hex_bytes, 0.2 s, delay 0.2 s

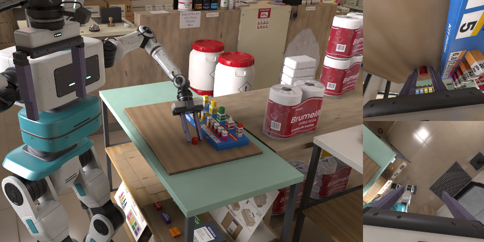R -259 330 720, 0 100 0, -49 0 -87, 128. L 80 756 1322, 23 71 -67, 94 1 34, 40. Base. Camera 788, 1 45 89, 100 -3 0

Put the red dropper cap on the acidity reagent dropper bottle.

8008008008008008000007FF7D27C7993A9FA2BAFB800800800
